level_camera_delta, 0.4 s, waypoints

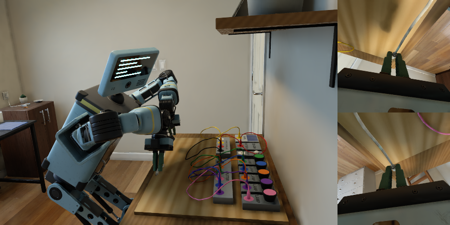R -72 499 1043, -8 87 -48, 92 -12 -37, 11. L -6 523 1551, 12 89 45, -99 8 10, 11. Base. Camera 631, -1 25 97, 100 6 0

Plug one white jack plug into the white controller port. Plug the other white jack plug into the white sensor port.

R624477594535517474489 L577456507457488496489 B500500500
